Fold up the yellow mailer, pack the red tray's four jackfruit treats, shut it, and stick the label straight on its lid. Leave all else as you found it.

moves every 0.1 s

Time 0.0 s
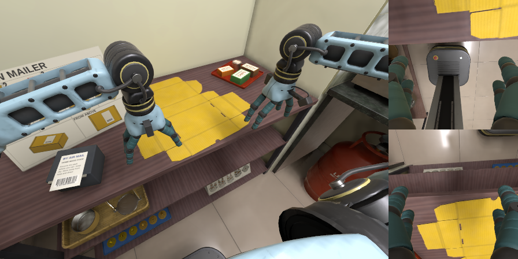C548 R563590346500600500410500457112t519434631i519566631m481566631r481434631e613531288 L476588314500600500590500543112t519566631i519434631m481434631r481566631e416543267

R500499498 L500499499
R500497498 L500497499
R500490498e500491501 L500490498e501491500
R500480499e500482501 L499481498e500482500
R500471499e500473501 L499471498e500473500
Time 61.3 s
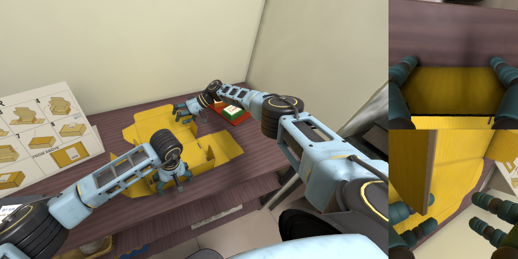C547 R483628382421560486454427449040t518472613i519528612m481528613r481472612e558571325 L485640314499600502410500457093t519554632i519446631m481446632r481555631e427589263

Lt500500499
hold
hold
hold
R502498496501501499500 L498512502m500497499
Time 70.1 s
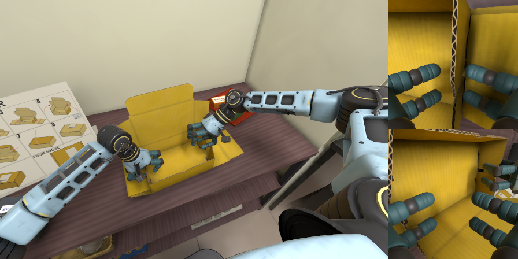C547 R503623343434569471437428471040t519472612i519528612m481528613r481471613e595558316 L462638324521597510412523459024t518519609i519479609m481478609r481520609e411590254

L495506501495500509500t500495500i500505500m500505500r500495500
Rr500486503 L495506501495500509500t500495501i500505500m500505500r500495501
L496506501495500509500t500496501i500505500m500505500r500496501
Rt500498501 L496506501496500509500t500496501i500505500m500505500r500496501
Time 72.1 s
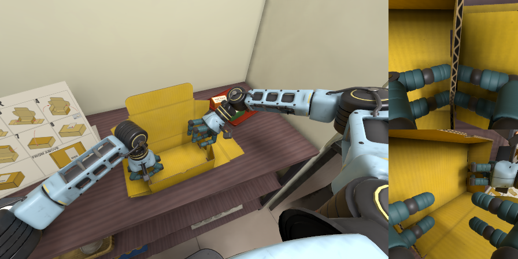C548 R503620343430562466443422474040t519472612i519528612m481528613r481469615e595558314 L460641321499600500409499458000t518505607i519492608m481492607r481506607e417587258

hold
hold
hold
R499499497
hold
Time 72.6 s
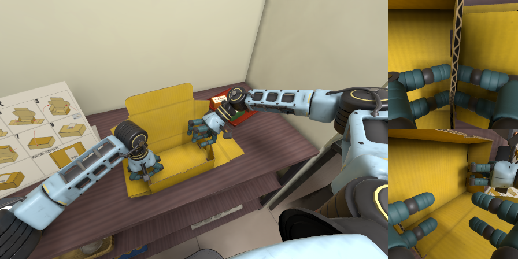C548 R503620343430562465444422474040t519472612i519528612m481528613r481472613e595558314 L460641321499600500409499458000t518505607i519492608m481492607r481506607e417587258

hold
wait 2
L498504500
L498507500
L498510500
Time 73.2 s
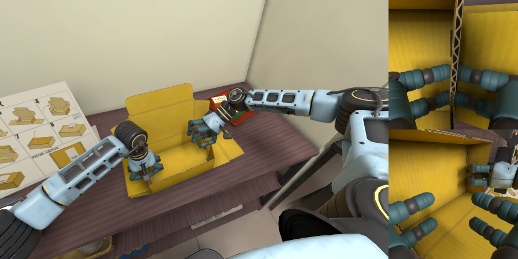C548 R503619342430562465444422474040t519472612i519528612m481528613r481472613e595558314 L459641321499600500409499458000t518505607i519492608m481492607r481506607e417587258

L499512500
L499512500
L498512500
L498513500
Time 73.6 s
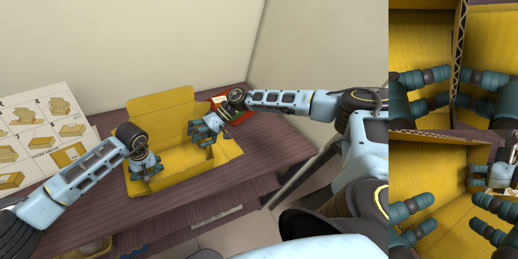C547 R502619342430562465444422474040t519472612i519528612m481528613r481472613e595558314 L459642322500600500409500458000t518505606i519492607m481492607r481505606e417588259

L497513500
L498513500
L497514499
hold
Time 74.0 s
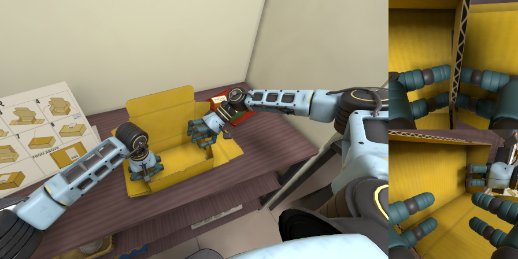C547 R502619343430562465444422474040t519472612i519528612m481528613r481472613e594558315 L459643322499600500409500458000t518505606i519492607m481492606r481505605e417588259

L497515499
hold
hold
hold
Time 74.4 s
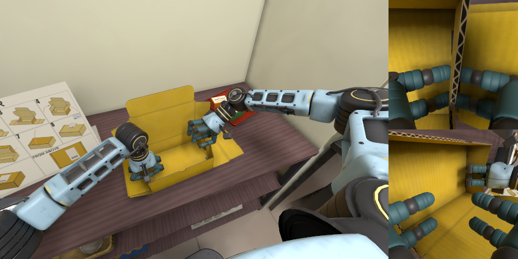C547 R502619343430562465444422474040t519472612i519528612m481528613r481472613e594558315 L459643322500600500409500458000t518505605i519492606m481492605r481505604e417588259

hold
Lt500496499i500508496m500507498r500494499
L498515500t500496500i500507497r500495500
Lt500497500m500506499
Lm500505499r500496500
Li500506498
L497515499
Lt501497501m500504500r500496501
hold
Li500505499
Lt500498501
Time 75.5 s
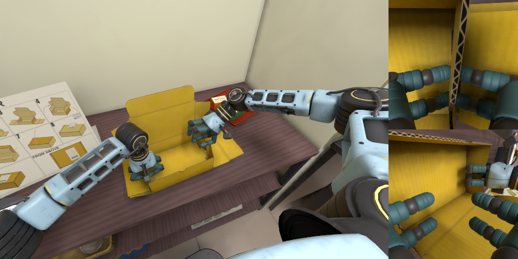C547 R502619343430562466444422474040t519472612i519528612m481528613r481472613e594558315 L459643322500600500409500458000t519505606i519492606m481492605r481506604e417588259

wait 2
L498502500t500497500i500507497m500506499r500495500
L498503499t500494498i500511494m500509496r500492497
Lt500493497i500512493m500511495r500490496
Lt500493496i500512492m500511493r500490494
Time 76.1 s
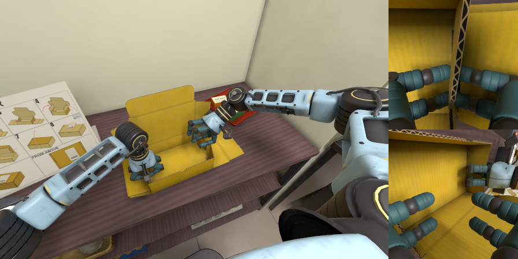C548 R502619342430562465444422474040t519472612i519528612m481528613r481472613e595558314 L460642322500600500409500458000t519505606i519492607m481492606r481505605e417588258

hold
L498506499
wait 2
L498508499
L498510499
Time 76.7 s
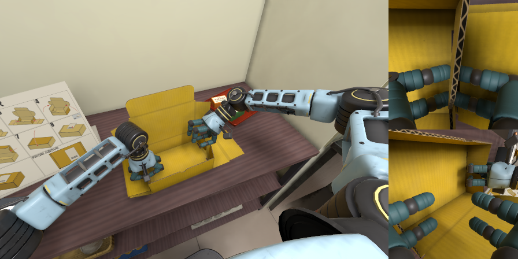C548 R502619342430562465444422474040t519472612i519528612m481528613r481472613e595558314 L460642322500600500409500458000t519505606i519492607m481492606r481505605e417588258

L498513499
L498513499t500494497i500511493m500510494r500491495
L498514499
L498514499
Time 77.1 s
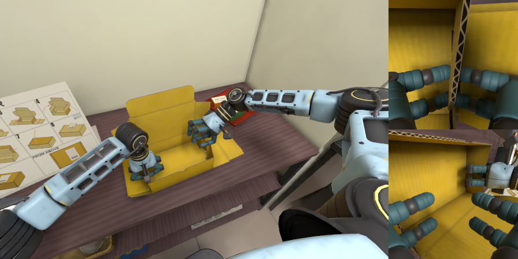C547 R502619343430562465444422474040t519472612i519528612m481528613r481472613e595558315 L459643322500600500409500458000t519505606i519492607m481493605r481505605e417588259

L498515499
hold
hold
L498515499
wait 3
L498516499
hold
hold
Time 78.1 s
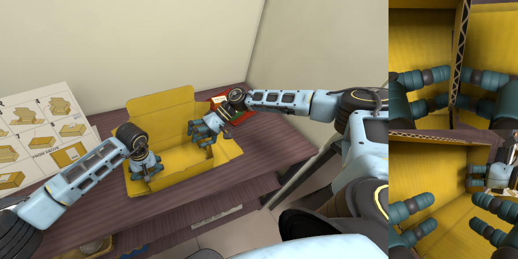C547 R502619343430562466444422474040t519472612i519528612m481528613r481472613e594558315 L459643323500600500409500458000t519505606i519492606m481493605r481505604e417588259

Lt500495498i500509495m500508497r500493498
L498515499t500497500i500508497m500506499r500495500
Li500506499m500505500r500496501
Lt500498501i500505499m500504501r500497501
Lt500499501i500504500m500503501r500498502
Lm500502501
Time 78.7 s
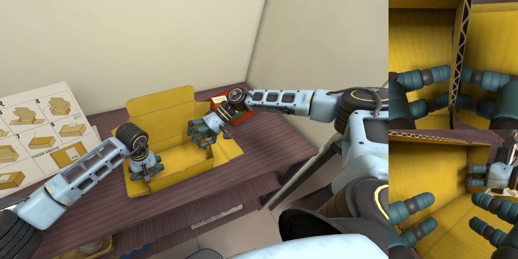C547 R502619343430562465444422474040t519472612i519528612m481528613r481472613e594558315 L459643323500600500409500458000t519505605i519492606m481492605r481506604e417588259

L497516499i500503500
Lt500499502m500502502r500498503
L497515499i500503501r500499503
hold
Lm500501502
Li500503501
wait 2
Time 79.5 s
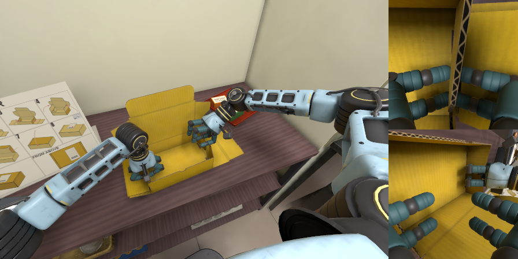C547 R502619343430562465444422474040t519472612i519528612m481528613r481472613e594558315 L459643322500600500409500458000t519505605i519492605m481492605r481506605e417588259

L497501499t500498501i500506499m500505500r500496500
L496501498t500495499i500510496m500509497r500492497
L496502498t500493497i500512493m500511494r500489494
Lm500511492
